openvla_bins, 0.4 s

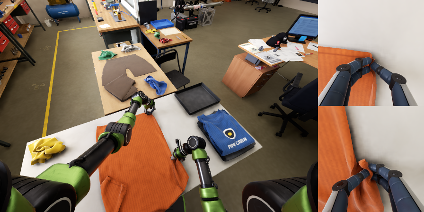R 125 344 809, -2 59 81, 96 -21 18, 0, tips 0 -10 144, 12 3 146, -12 3 146. L -76 56 1035, 0 62 79, 92 -30 23, 0, tips 0 7 146, 12 -8 146, -12 -8 146. Base. Head 0 52. Camera 867, 0 -62 -79

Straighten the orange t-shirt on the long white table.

127 105 99 146 122 133 0 128 128 128 128 128 128 128 128 128 119 118 107 130 130 119 0 128 128 128 128 128 128 128 128 128 128 128 128 128 128
